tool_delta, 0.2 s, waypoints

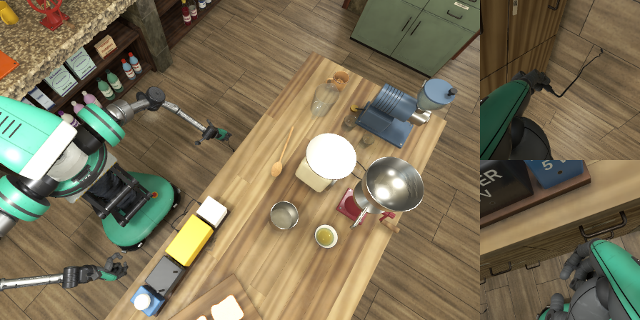R -488 1278 54, 35 59 73, 35 64 -69, 10, tips 17 29 106, 17 65 108, 7 44 74, -10 40 66, -21 39 59. L -134 1544 828, -13 51 85, -62 -71 33, 96, tips 15 36 106, 22 -130 107, 3 -130 109, -13 -131 104, -31 -125 83. Base. Camera 2203, 1 93 37, 100 -1 0

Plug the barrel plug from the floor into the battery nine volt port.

R500500500 L499501501500499500500t501501500i478504498m522502498r500500500l500500501 B500500500
